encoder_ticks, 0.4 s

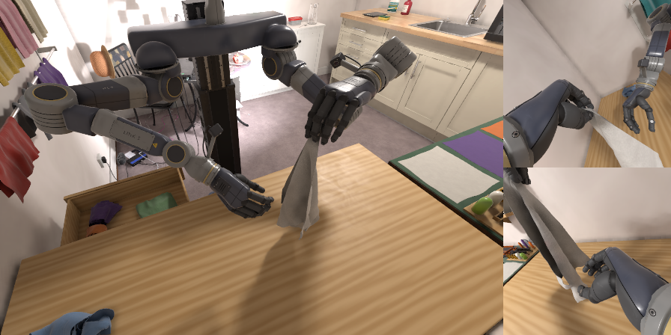R joints 54 98 -109 109 48 -10 108, 515 -54 984, 4 79 -61, 100 0 6, 29, tips 15 25 124, 21 69 125, 4 69 125, -13 70 122, -28 71 109. L joints 23 73 -29 76 93 -80 -32, 559 36 1176, 17 -56 -81, -24 77 -59, 0, tips 15 -43 123, 21 -55 125, 4 -53 125, -13 -50 122, -28 -52 110. Torso joints 531. Base. Camera 879 -232 1449, -69 27 -67, 39 92 -3
2667,3158,813,3283,2594,1935,3281,29,15,25,124,21,69,125,4,69,125,-13,70,122,-28,71,109,2306,2874,1723,2914,3106,1142,1679,0,15,-43,123,21,-55,125,4,-53,125,-13,-50,122,-28,-52,110,531,0,0,2048

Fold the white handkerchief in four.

2607,3146,842,3274,2611,1869,3269,29,15,25,124,21,69,125,4,68,125,-13,70,122,-28,71,109,2305,2875,1723,2914,3106,1142,1679,0,16,-48,121,20,-50,123,4,-54,124,-13,-50,122,-28,-52,110,531,0,0,2048
